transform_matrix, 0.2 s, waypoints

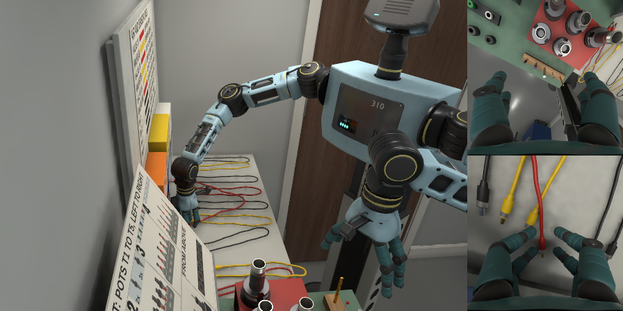R 483 -344 831, -2 1 -100, 13 99 0, 25, tips 19 -20 131, 19 21 131, -19 21 131, -19 -20 131. L 471 270 1175, 0 0 -100, 0 -100 0, 112, tips 19 66 131, 19 -66 131, -19 -66 131, -19 66 131. Base. Camera 952 484 1646, -54 -68 -49, -80 60 5
right matrix: -0.991 0.133 -0.022 0.483 0.133 0.991 0.005 -0.344 0.023 0.002 -1.000 0.831; gripper: 0.025; thumb: 0.019 -0.020 0.131; index: 0.019 0.021 0.131; middle: -0.019 0.021 0.131; ring: -0.019 -0.020 0.131
left matrix: 1.000 0.000 -0.002 0.471 0.000 -1.000 0.000 0.270 -0.002 0.000 -1.000 1.175; gripper: 0.112; thumb: 0.019 0.066 0.131; index: 0.019 -0.066 0.131; middle: -0.019 -0.066 0.131; ring: -0.019 0.066 0.131
base: 0.000 0.000 0.000

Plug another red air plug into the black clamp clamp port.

right matrix: -0.991 0.129 -0.018 0.485 0.129 0.992 0.003 -0.343 0.019 0.001 -1.000 0.813; thumb: 0.019 -0.021 0.131; ring: -0.019 -0.021 0.131
left matrix: 1.000 0.000 -0.002 0.472 0.000 -1.000 0.000 0.270 -0.002 0.000 -1.000 1.175
